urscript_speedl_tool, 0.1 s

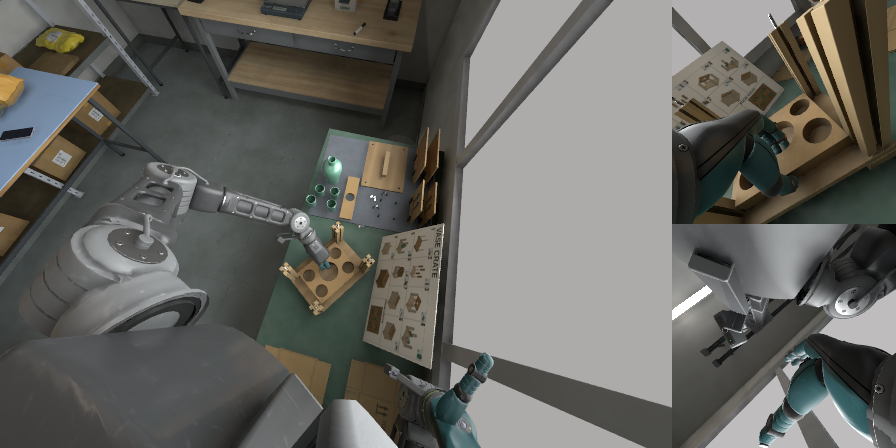R 181 307 -103, 33 -72 62, -31 -70 -64, 96, tips 15 -12 123, 21 106 124, 4 106 125, -13 107 122. L -68 885 188, 5 100 -4, -65 6 75, 41, tips 15 -20 124, 24 -75 125, 7 -75 125, -10 -43 55. Base. Head 45 69. Camera 943, 0 93 36, 100 0 0

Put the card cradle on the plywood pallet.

speedl(in_tool([0.000, 0.000, 0.000, 0.00, 0.00, 0.00]), a=5) # right
rq_move(0) # right
set_thumb([0.000, 0.000, 0.000]) # right
set_index([0.000, 0.000, 0.000]) # right
set_middle([0.000, 0.000, 0.000]) # right
set_ring([0.000, 0.000, 0.000]) # right
speedl(in_tool([0.000, 0.000, 0.000, 0.00, 0.00, 0.00]), a=5) # left
rq_move(128) # left
set_thumb([0.000, 0.000, 0.000]) # left
set_index([0.000, 0.000, 0.000]) # left
set_middle([0.000, 0.000, 0.000]) # left
set_ring([0.000, -0.002, 0.010]) # left
set_base([0.000, 0.000, 0.00])
set_head([0.00, 0.00])
